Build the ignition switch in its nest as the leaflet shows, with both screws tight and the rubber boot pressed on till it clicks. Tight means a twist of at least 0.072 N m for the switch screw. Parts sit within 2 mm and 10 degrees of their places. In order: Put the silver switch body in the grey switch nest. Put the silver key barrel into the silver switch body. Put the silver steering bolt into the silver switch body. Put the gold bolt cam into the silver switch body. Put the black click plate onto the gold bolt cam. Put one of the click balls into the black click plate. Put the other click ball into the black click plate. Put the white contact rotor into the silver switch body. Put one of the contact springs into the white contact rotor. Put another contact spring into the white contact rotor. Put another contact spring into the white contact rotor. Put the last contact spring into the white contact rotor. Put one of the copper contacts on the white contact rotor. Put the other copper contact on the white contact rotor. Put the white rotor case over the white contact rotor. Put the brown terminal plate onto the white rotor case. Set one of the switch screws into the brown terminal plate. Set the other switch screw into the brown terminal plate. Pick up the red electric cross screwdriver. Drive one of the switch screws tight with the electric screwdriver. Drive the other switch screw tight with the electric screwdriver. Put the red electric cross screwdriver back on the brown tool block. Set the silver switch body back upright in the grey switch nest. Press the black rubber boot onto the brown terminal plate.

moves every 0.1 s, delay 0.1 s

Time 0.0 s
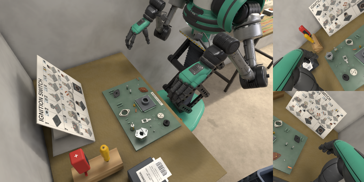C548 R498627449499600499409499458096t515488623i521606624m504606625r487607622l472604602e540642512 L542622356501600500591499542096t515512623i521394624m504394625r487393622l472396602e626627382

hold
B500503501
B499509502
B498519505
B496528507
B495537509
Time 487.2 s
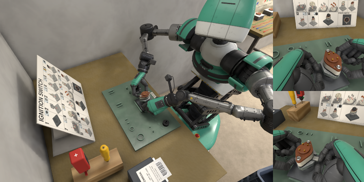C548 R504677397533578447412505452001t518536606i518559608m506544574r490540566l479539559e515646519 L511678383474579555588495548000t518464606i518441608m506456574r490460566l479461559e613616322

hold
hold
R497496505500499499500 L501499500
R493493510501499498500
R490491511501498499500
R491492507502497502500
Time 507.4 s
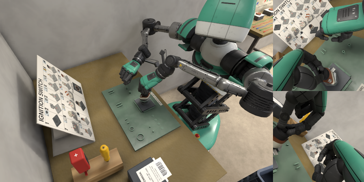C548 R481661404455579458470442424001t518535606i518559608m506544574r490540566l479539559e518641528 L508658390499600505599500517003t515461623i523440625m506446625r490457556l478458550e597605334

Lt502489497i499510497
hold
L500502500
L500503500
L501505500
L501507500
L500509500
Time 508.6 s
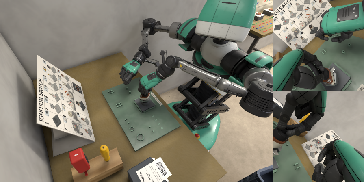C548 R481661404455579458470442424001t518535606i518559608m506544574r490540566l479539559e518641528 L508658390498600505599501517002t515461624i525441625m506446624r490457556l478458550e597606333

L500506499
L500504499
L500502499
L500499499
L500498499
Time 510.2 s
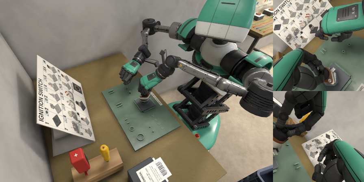C548 R481661404455579458470442424001t518535606i518559608m506544574r490540566l479539559e518641528 L508658389499600505599500517008t515463624i525438626m506444625r490457556l478458550e597605334

Li499492499m500490500
Li499493500m501493501r500502507l501502506
R500499501t499496500i499503500 L500498500t500504500i499498500m501495501l500501503
R501497505t499491501i499509499 L500492500t500508500i500495500m501490501r500500504
R501494510t499490499i498513499 L503484499t500512500i500491500m500486500r500500502l500500502
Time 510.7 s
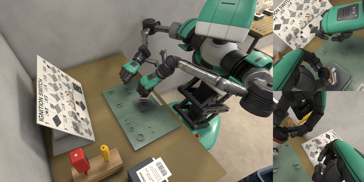C548 R481661405455579458470442424007t517531607i518562608m506544574r490540566l479539559e519641528 L508657389499600505599500517029t515473624i523429625m506431625r490460563l478460556e597605334

R501491516t499491500 L511477497i500494500m500492500r500500502
R502489519 L521473494i500498500r500500502
R502490517t500497500 L534474489l501500502e531491489
R502493512 L542479486
R501496506t500499500 L543483485
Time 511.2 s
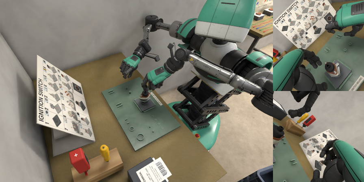C548 R481656413455579458470442424021t517522606i517572607m506544574r490540566l479539559e524637535 L520645385498600504599501517045t515483624i524423625m506423625r490459566l479461559e609602329

L537486487
L528490491
L519493494
L510497497
hold
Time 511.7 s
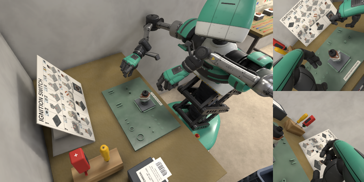C548 R482656413455579458470442424021t517522606i517572607m506544574r490540566l479539559e524637536 L533641381498600504599501517045t515483624i524423625m506423625r490459566l479460559e621603325

hold
hold
hold
hold
hold
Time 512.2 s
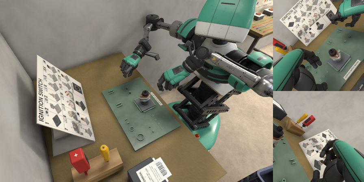C548 R481656413455579458470442424021t517522606i517572607m506544574r490540566l479539559e524637536 L533641381499600504599500517045t515483624i524423625m506423625r490459566l479460559e621603325

L500499500
hold
hold
hold
hold
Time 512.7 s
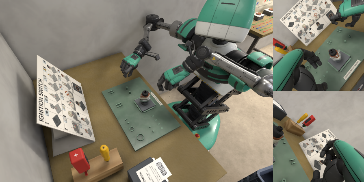C548 R481656413455579458470442424021t517522606i517572607m506544574r490540566l479539559e524637536 L533641381499600504599500517045t515483624i524423625m506423625r490459566l479460559e621603325

done
